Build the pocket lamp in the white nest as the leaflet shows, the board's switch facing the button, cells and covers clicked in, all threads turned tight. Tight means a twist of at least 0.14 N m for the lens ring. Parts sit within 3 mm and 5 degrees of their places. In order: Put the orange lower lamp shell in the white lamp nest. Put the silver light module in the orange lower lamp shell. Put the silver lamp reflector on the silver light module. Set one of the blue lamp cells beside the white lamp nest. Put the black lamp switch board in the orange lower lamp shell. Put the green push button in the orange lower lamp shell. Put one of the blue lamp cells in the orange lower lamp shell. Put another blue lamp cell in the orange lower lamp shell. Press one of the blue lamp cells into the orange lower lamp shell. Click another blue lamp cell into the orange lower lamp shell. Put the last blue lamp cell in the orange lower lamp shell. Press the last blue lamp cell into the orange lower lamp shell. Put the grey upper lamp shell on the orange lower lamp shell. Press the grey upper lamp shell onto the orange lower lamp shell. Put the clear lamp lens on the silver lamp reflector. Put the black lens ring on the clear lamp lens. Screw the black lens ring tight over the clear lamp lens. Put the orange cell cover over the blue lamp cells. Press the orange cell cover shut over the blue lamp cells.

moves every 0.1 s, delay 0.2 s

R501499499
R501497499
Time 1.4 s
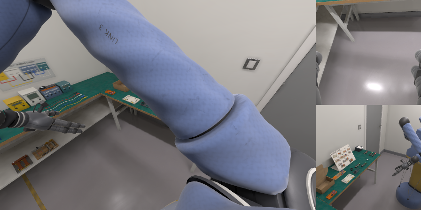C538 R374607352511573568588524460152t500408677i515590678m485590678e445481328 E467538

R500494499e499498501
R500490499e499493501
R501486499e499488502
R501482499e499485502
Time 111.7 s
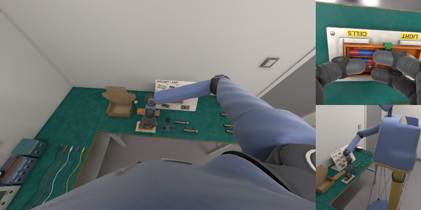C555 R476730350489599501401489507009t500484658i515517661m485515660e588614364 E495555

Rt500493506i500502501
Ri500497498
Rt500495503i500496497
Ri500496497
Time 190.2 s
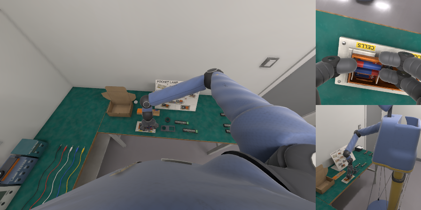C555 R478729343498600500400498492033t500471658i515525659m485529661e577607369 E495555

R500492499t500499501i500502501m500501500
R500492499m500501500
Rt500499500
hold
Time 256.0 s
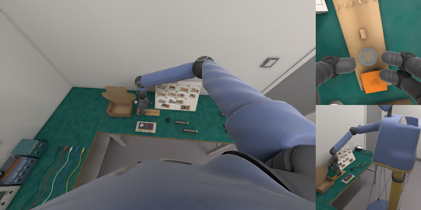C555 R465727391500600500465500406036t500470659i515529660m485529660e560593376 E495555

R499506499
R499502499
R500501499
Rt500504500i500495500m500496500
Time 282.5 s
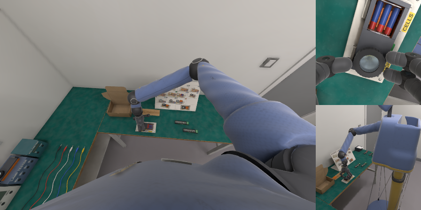C555 R461725351501600501519501402050t500463660i515536661m485535661e554594376 E495555

R498499498500451500500
R499499499500451500500
R500499498500452500500
R500498498500452501500e489477504
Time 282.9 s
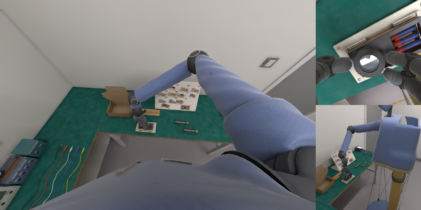C555 R460725350499600501587501450050t500463660i515536661m485535661e549585378 E495555

R499498498500452501500
R500499499500452500500
R500499499500451500500
R499499499500450500500
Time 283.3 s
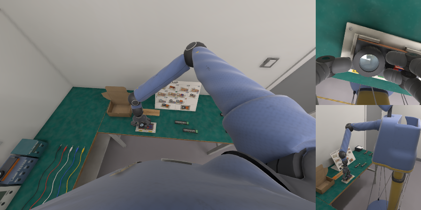C555 R460725350498600501597501522050t500463660i515536661m485535661e544575380 E495555

R500499499500450500500
R500499499500451500500t500503499i500497499m500497499e478477499
R500499499500467500500t500505499i500495499m500495499
R499498499500488500500i500495499
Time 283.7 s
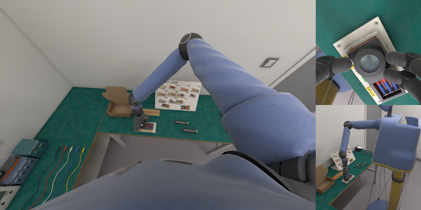C555 R461725350499600500555501584050t500463660i515536661m485535661e536566380 E495555

R500499499499498500500m500496499
Rt500503499i500499499m500499499
Rt500505498i500497499m500498499
Rt500506498m500498499
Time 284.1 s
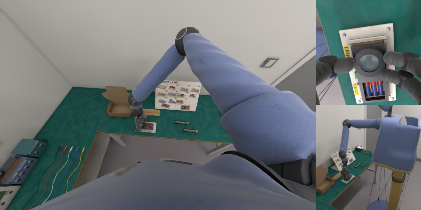C555 R461725350499600499527501596043t500467659i515532661m485532661e532561380 E495555

hold
Rt500504499i500497499
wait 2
R499499500501522500500
R499499500501543500500
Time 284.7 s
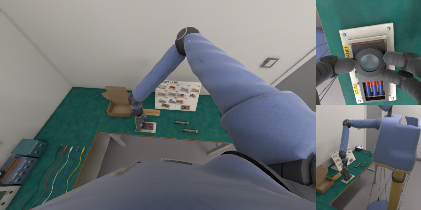C555 R461725350499600499528502596041t500468659i515532660m485531660e532561380 E495555

R499500499500550499500
R499500500500551499500
R499500500500550500500e519522499
R499500500500550500500
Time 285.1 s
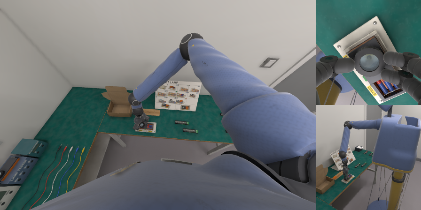C555 R461725350499600500572501569041t500468659i515532660m485531660e539569380 E495555

R499500500500549499500
R499500500500549499500
R500500500500549499500
R500500500500548499500
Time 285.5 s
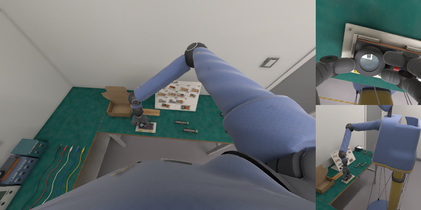C555 R460725350499600500600501500041t500468659i515532660m485531660e546578380 E495555

R500500500501548499500e510520495
R500500499501548499500
R500500499500548499500t500505498i500497499m500496499
R500500499500548500500e509520494
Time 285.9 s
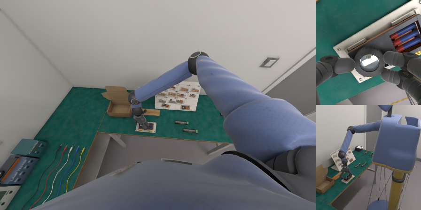C555 R460725351500600501573501432041t500468659i515532660m485531660e552588377 E495555

R500500499500548500500
R501500499500548499500t500506498i500495499m500495499
R500500499500548499500
R500500499500548500500e507518493
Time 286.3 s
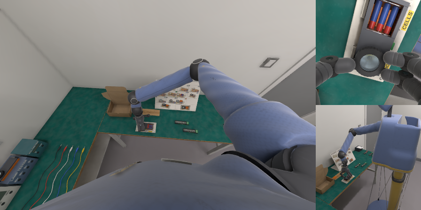C555 R461725351500600501516501401041t500468659i515532660m485531660e556597375 E495555

R500500499500548500500
R500501499500548499500
R500501499500548499500e506516493
R500500499500548499500t500506498i500494498m500494498
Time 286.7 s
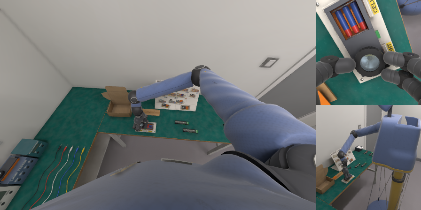C555 R461725351501600500438501422041t500469659i515532660m485532661e560605372 E495555

R500501499500548499500
R499501499501548500500
R500500499501548500500e506513493
R500501499500548499500
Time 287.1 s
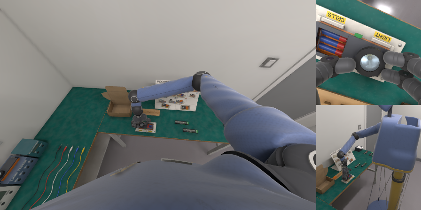C555 R461725351501600499403501475040t500469659i515532660m485532660e562612369 E495555

R499501499500548499500
R499501499500548500500
R500501499500546500500t500505498i500496498m500495498
R500500500500530500500t500502499i500499499m500498499
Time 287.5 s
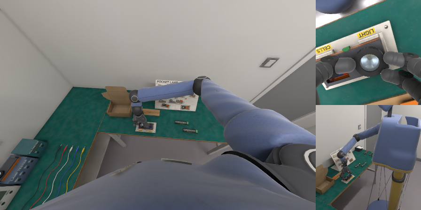C555 R461725350501600499412501547040t500469659i515532660m485532660e564619365 E495555

Rt500499500i500501500m500501500
Rt500498500i500502500m500503500
R499500499t500497500i500504502m500505501
Rt500497501i500504503m500504502
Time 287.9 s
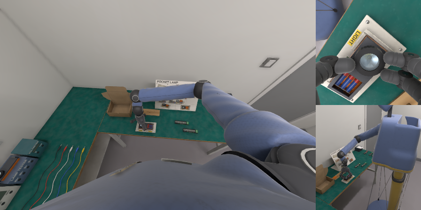C555 R461725350500600498449501586041t500468658i515532660m485531660e566623363 E495555

R498499498500500500500t500497501i500503503m500503502
Rt500498502i500501500
R499499499t500498501
hold
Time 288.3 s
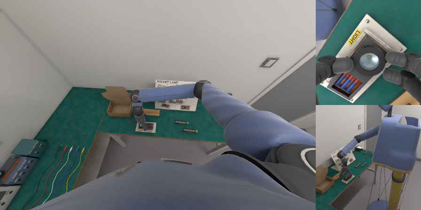C555 R461726350500600498449501586049t500465659i515536662m485535662e566623363 E495555

hold
R499499499500479500500e497491505
R499499499500459500500
R499498500501453500500
R499499500500452500500
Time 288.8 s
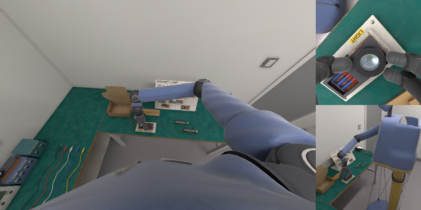C555 R461726350500600499431501573051t500463660i515536662m485536662e565621364 E495555

R499499500500451500500
R499499500500452500500e496485508
R499499499500452500500
R499498500500452500500
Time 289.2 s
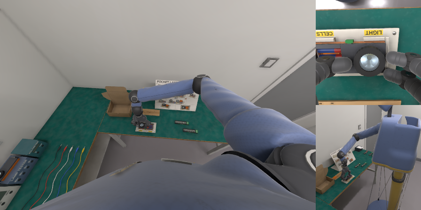C555 R461726351501600499401501516051t500463660i515536661m485536662e563616367 E495555

R499499499500452500500e496483508
R499499499500453501500
R498499499500452500500
R499499500500452500500
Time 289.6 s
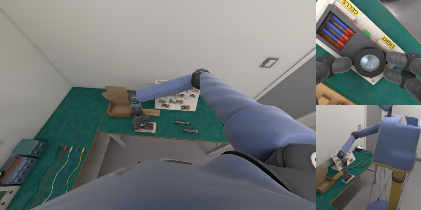C555 R461726351501600500416501445051t500463660i515536661m485536662e560608370 E495555

R499499499500452500500e494482507
R499498499500452500500
R498498498500452500500
R498499498500452501500e494480507
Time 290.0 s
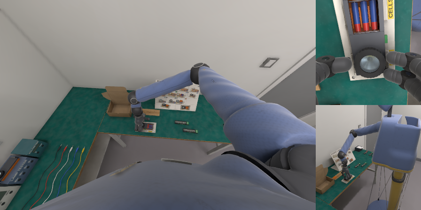C555 R461726351501600501485501401051t500463660i515536661m485536662e557601373 E495555

R499499498500452501500
R499498499500452500500
R500499499500452500500
R499499499500453500500
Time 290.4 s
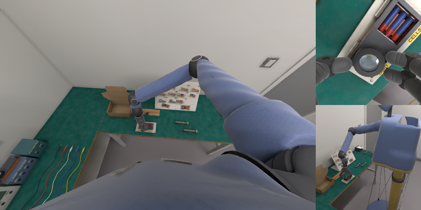C555 R460726350500600501548501412051t500463660i515536661m485536662e553592376 E495555

R499499499500453500500e490479505
R500499498500452500500
R500498498500452500500
R499499498500451500500
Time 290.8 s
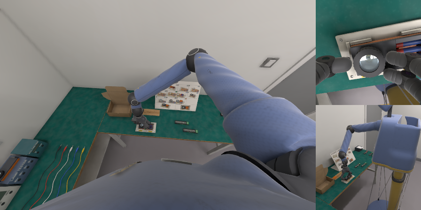C555 R460726350499600501594501467051t500463660i515536661m485536662e548584378 E495555

R499499499499450500500e486477503
R500499499499450500500
R500498498500449501500
R500498499500449501500e483475501
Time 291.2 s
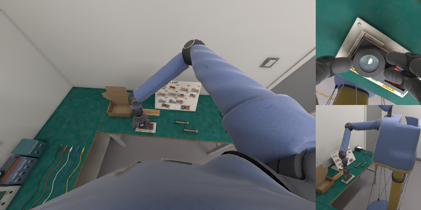C555 R461726350499600500591501541051t500463660i515536661m485536662e542574380 E495555

R500499499500452500500t500504498i500496498m500497498
R499499500500469500500t500505498i500494498m500495498
Rt500505499i500495499
R500499499500499500500i500495500m500496499
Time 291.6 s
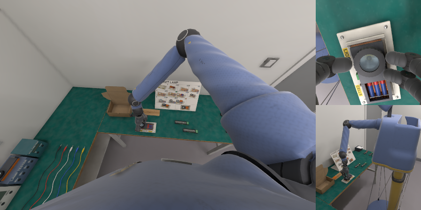C555 R461726350499600499531501595047t500465659i515534660m485535661e533563380 E495555

Rt500502500i500500501m500495500
Rm500499500
Rt500504499i500498499m500499500
Rt500505499i500497499m500499499
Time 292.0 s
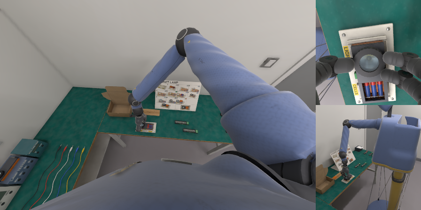C555 R461725350499600499527501596041t500467659i515531660m485531660e532562380 E495555

Rm500498499
Ri500497499
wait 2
R499500499500522500500
R499500499500543500500
R500500500500550500500
R499500500500551499500e518524499
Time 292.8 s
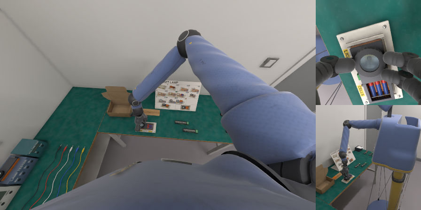C555 R461725350499600499549501587040t500469659i515532660m485531660e535564380 E495555

R499500500500552499500
R499500500500552499500
R499500500500550499500
R500501500501549499500e514521497
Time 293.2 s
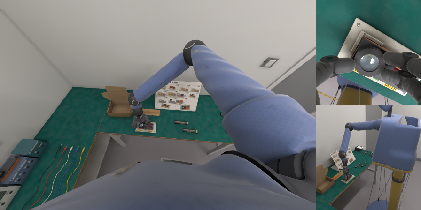C555 R460725350499600500596501528040t500468659i515531660m485531660e543574380 E495555

R500501499501548500500
R500500499500548499500
R500500500500548499500
R500501500500548499500
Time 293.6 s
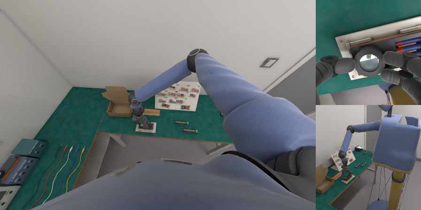C555 R460725350499600501589501455040t500468659i515531660m485531660e550584379 E495555

R500501499500548500500e509520494
R500501499500549500500t500505498i500496498m500497499
R500501499500549499500
R500501499500548499500
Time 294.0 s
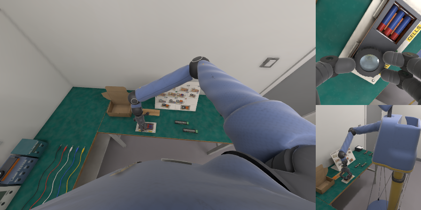C555 R460725351500600501535501406040t500469659i515531660m485531660e554593376 E495555

R500500499500548499500t500506498i500495498m500496498
R500500499500548499500e507516494
R500501499500548500500
R500500499500548500500
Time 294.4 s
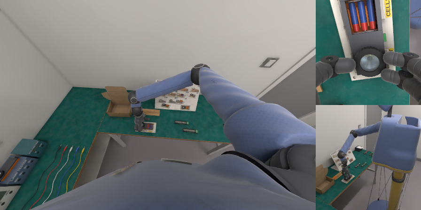C555 R461725351501600500462501408040t500469658i515532660m485531660e558602373 E495555

R500500499500548499500
R500500499500548499500e505515493
R499500499500548499500i500493498m500494499
R499500499500548500500
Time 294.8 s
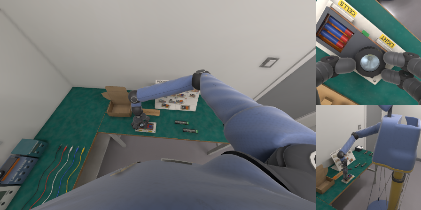C555 R461725351501600499409501458040t500469658i515532660m485532660e561610370 E495555

R500500499501548500500
R500501499501548499500
R500501499500548499500e504512493
R500500499500548500500
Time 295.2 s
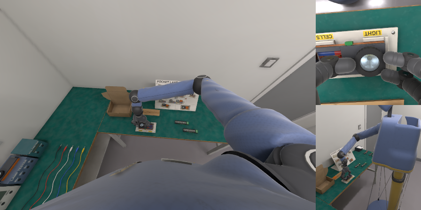C555 R461725350501600499405501530040t500469659i515532660m485531660e564616367 E495555

R500501499500546500500t500505498i500495498m500496499
R500501500500529500500t500502499i500498499m500498499
R500501500500510499500t500499500i500501500m500501500
Rt500498500i500502500m500502500
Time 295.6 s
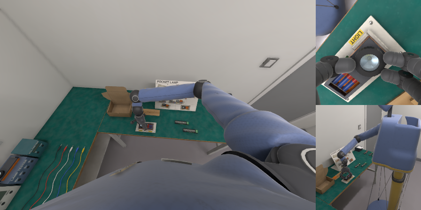C555 R461726350500600499442501581040t500469659i515532660m485531660e566622363 E495555

R499500500500500500500t500496500i500504501m500504501
Rt500496501i500504503m500504503
Rm500503502
Rt500498502i500501501
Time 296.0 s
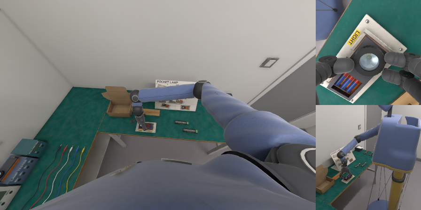C555 R461726350500600498450502586045t500466658i515534660m485533660e566623363 E495555

hold
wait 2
R500499499500480500500
R500499499500460500500e498488507
R499499499500453500500
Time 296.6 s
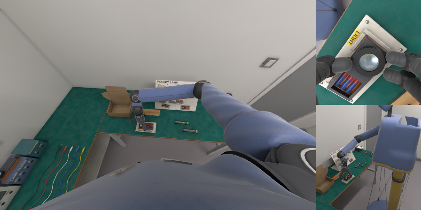C555 R461726350500600498449501586050t500463660i515536662m485536662e566623363 E495555

R499498500500451500500
R499499500500451501500
R499499500500452501500e497483509
R500499499500451500500
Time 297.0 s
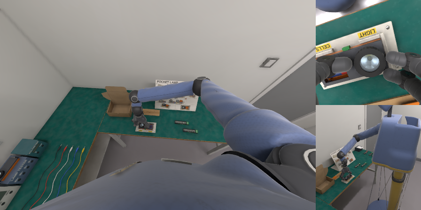C555 R461726350501600499406502535050t500463660i515536662m485536662e564618366 E495555

R499498500500451500500
R498499499500451500500
R498499499500452500500
R499499499500451501500e495483507
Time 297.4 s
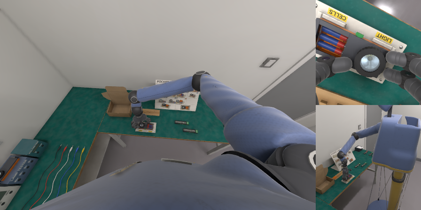C555 R461726351501600500408501461050t500463660i515536662m485536662e561611369 E495555

R499499500500451501500
R499499499500452500500
R499499499500452500500
R498498499500451500500e493481507
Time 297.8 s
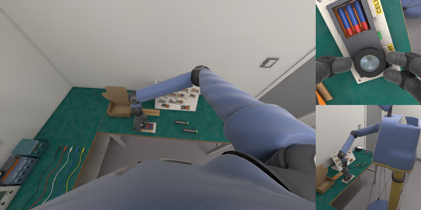C555 R461726351501600501451501413050t500463660i515536662m485536662e558603372 E495555

R498498499500451501500
R499499498500451500500e493479507
R500499498500452500500
R499499498500451500500
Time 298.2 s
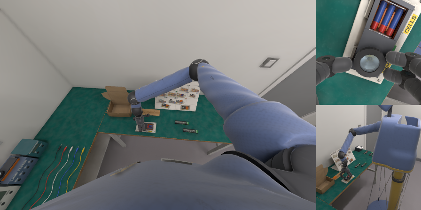C555 R460726351500600501533501406050t500463660i515536662m485536662e555595375 E495555

R499499498500451501500
R499498499500454501500t500504498i500497498m500497498e491479505
R500498499500471500500t500505498i500490498m500490498
R500499499500489500500i500495498m500496498
